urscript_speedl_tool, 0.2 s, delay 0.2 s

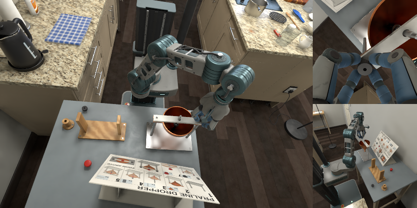R 286 596 303, 0 100 0, -9 0 100, 28, tips 0 -24 158, 24 0 158, 0 23 158, -24 0 158. Base. Camera 846, 12 85 51, 99 -14 0

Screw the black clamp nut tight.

speedl(in_tool([0.002, -0.001, 0.001, -0.01, 0.00, 0.49]), a=5)
rq_move(243)
set_thumb([0.000, 0.004, -0.009])
set_index([-0.004, 0.000, -0.010])
set_middle([0.000, -0.010, -0.013])
set_ring([0.007, 0.000, -0.011])
set_base([0.000, 0.000, 0.00])
